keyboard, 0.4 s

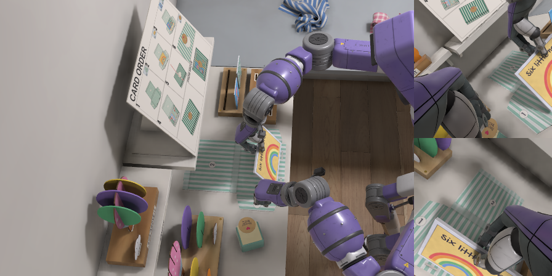R 30 1477 888, 47 88 -6, -87 47 12, 1, tips 15 38 124, 24 54 125, 6 54 125, -10 42 56. L 47 1427 684, -8 100 4, 89 9 -45, 0, tips 21 -44 80, 18 -48 125, 6 -43 74, -10 -40 66. Base. Camera 1596, -7 84 53, 100 9 0

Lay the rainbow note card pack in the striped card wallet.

R> d4 f16 q1 l2 x1
